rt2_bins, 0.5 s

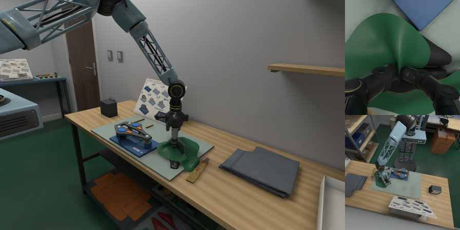R 658 -305 55, -1 1 -100, 82 58 0, 0, tips 0 -18 178, 30 124 157, 0 6 175, -30 125 157. Base. Camera -36 -726 514, 79 50 -36, 55 -84 4

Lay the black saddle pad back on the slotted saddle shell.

0 128 127 128 132 122 115 255 128 128 128 128 128 128 128 128 128 128 128 128 128 128 128
